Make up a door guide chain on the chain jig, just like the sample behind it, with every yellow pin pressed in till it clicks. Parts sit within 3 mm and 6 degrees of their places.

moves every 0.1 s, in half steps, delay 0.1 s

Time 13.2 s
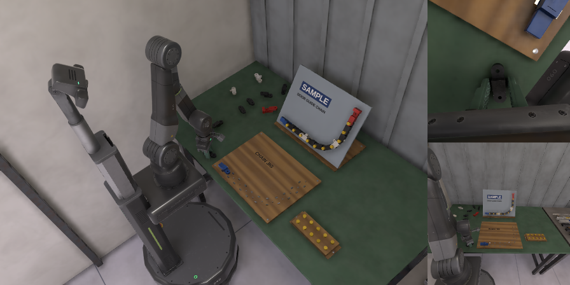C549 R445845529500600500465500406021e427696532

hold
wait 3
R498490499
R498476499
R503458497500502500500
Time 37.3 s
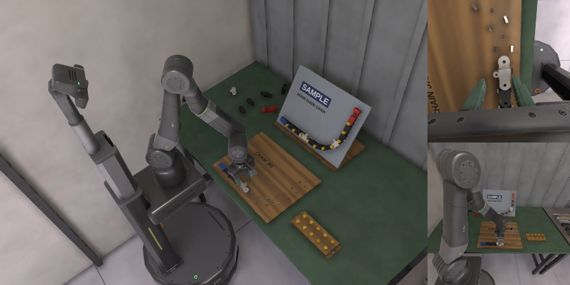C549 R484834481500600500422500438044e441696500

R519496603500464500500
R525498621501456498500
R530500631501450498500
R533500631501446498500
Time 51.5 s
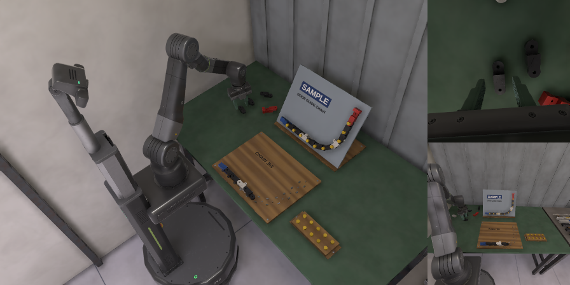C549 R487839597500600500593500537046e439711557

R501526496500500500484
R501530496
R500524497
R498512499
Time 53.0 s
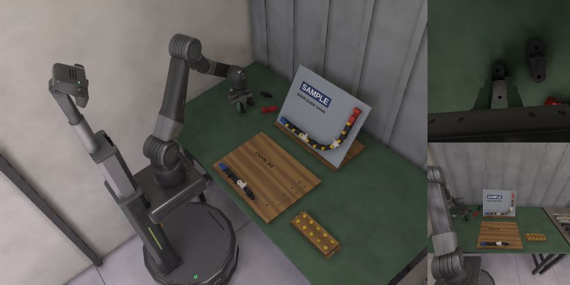C549 R488842597500600500593501537021e441713559

R500440484500508500500
R500446460500518500500
R502462436500532500500
R504480406500548500500
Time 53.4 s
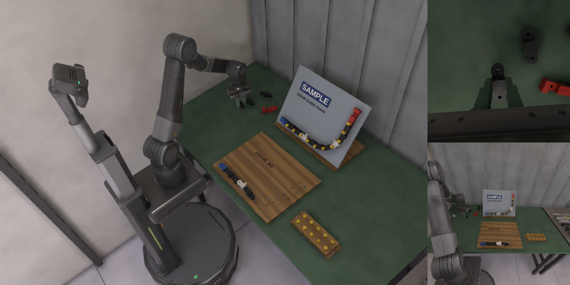C549 R488833592500600500596500527021e438708553

R507492382500560500500
R507498369500568500500
R507498366499570502500
R507500363499570502500
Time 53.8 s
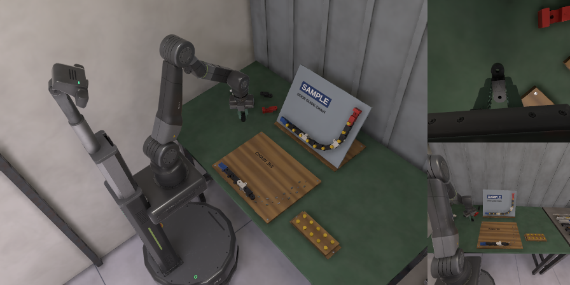C549 R490831567500600501598500482021e437702540

R507500363497572500500
R507498363498572499500
R507498363498570499500
R507500363497570500500
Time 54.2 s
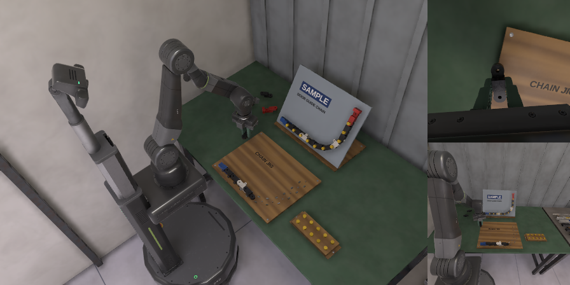C549 R491831538500600501576501435021e438698527

R507500363497572500500
R507498363497572500500
R508498362498572499500
R509500363498572499500
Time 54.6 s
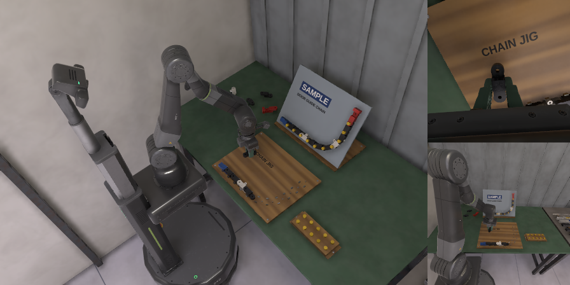C549 R493831506500600501526501404021e441696511

R508500365497570500500
R508498365497570500500
R508500367497570500500
R508502380497562500500
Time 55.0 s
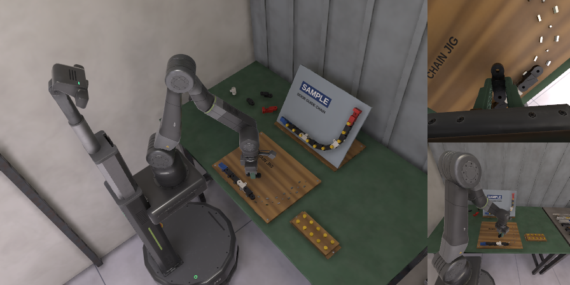C549 R495831480500600501481501402021e444697501

R505508402499550502500
R503520432497534500500
R502530457498522499500
R502530483
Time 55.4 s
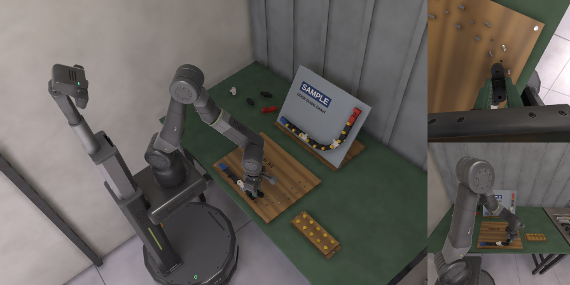C549 R496835461500600500448500414021e450701490

R501520496
R499510502
hold
hold
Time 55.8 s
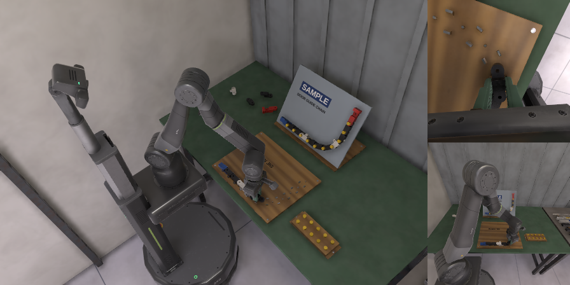C549 R496838460500600500448500415021e453703489

hold
hold
hold
R499498504
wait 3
R497506500
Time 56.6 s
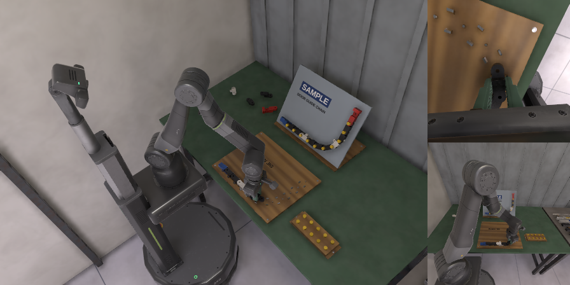C549 R496838461500600500448500415021e453703489

R497512500
R497514503
R497510503
R499508502
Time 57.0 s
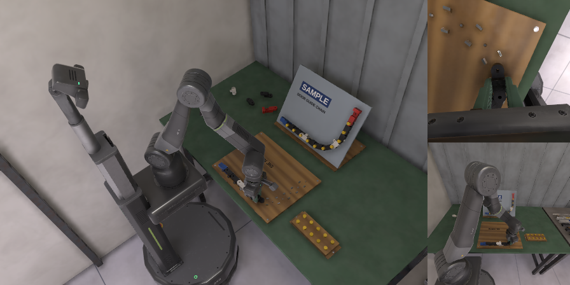C549 R496841461500600500448500415021e455704489

R499504502500500500513
R499502502
hold
hold
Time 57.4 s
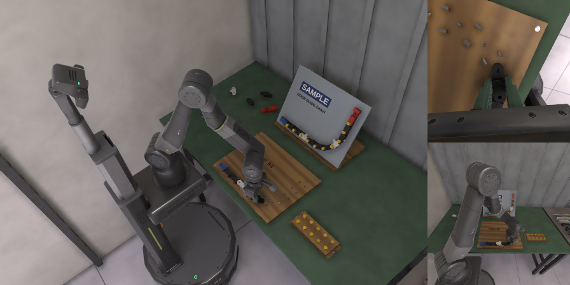C549 R496842461500600500448500415021e455704488

hold
hold
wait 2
R497488500
R499476502500500500512
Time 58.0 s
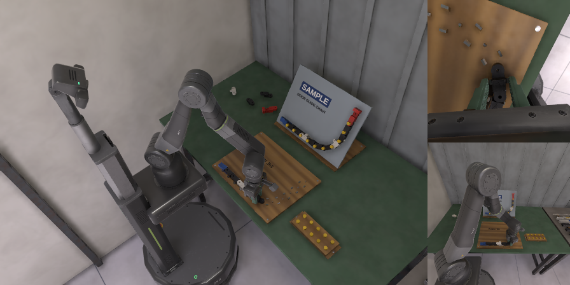C549 R496842461500600500448500415034e456704488

R499462510
R502458525
R507468551
R510484574500498500500
